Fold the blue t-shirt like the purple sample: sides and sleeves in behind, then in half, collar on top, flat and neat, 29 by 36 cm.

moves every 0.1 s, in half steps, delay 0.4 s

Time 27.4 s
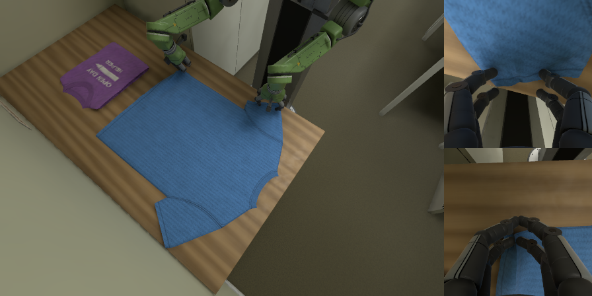C565 R454703445522594527579499438000t518497647i518506648m482504645r482488645e502631473 L552708399508597524405500531062t518539647i518461647m482460647r482539647e605628430

Lt500486497i500520495m500518495r500482495
Lt500498500i500503500m500502500r500498500
L501500502500500500500t500512503i500484505m500484505r500516505
Lt500517504i500477506m500477506r500523506
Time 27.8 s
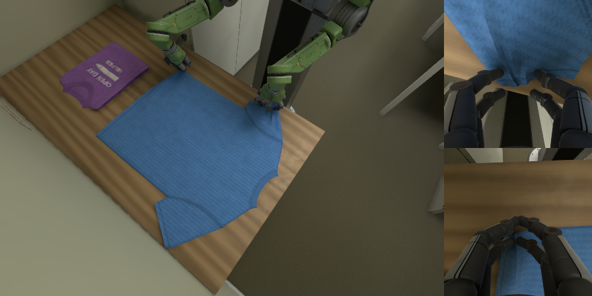C565 R454703445522594527579499438000t518497647i518506648m482504645r482488645e502631473 L552708399508597524405500531025t518523644i518482642m482482642r482518643e605628430

Lt500514503i500480504m500481504r500519504
Lt500511503i500486503m500489502
Lt500507502i500489502
Li500490501
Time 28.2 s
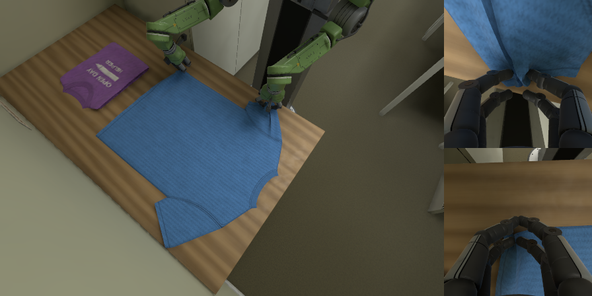C565 R454703445522594527579499438000t518497647i518506648m482504645r482488645e502631473 L552708399508597524405500531033t518527645i518477644m482476645r482524645e605628430

L501506502t500501500i500498501m500501500r500499500
Lt500493499i500509499m500509499r500491499
Lt500486497i500520496m500519496r500481496
Lt500481495i500528493m500526493r500474493
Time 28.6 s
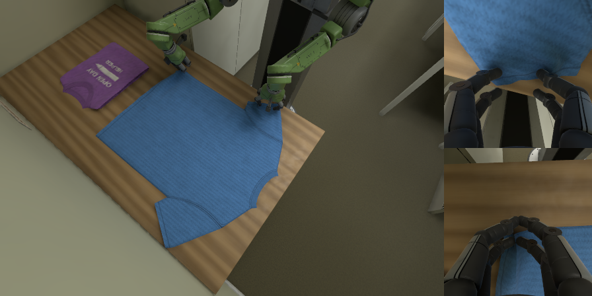C565 R454703445522594527579499438000t518497647i518506648m482504645r482488645e502631473 L551708399507597524405500531052t518536647i518467646m482466647r482534646e605628430

Lt500486496i500520495m500518495r500482495
L501502502t500493499i500508499m500507499r500493499
L500502503t500499502i500499503m500498503r500502503
Li500496504m500496504r500505504
